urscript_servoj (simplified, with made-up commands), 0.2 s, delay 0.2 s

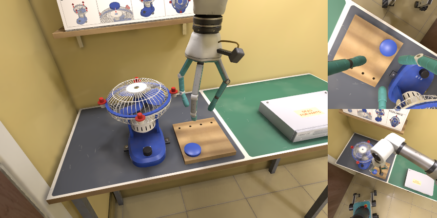R joints 78 61 -89 104 -98 78 160, 478 -242 157, 4 6 -100, 44 90 7, 63, tips 0 -38 199, 33 19 200, -32 19 200. Torso joints 420. Base. Camera 182 62 454, 69 -45 -57, -59 -80 -8
servoj([1.3606, 1.0604, -1.5482, 1.8141, -1.7041, 1.3646, 2.7855])
rq_move(164)
set_thumb([0.000, -0.038, 0.199])
set_index([0.033, 0.019, 0.200])
set_middle([-0.032, 0.019, 0.200])
set_torso([0.420])
set_base([0.000, 0.000, 0.0000])

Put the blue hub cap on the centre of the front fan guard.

servoj([1.2434, 0.9374, -1.6149, 1.7314, -1.8302, 1.2910, 2.7781])
rq_move(163)
set_index([0.033, 0.018, 0.200])
set_middle([-0.033, 0.019, 0.200])
set_base([0.000, 0.000, -0.0002])
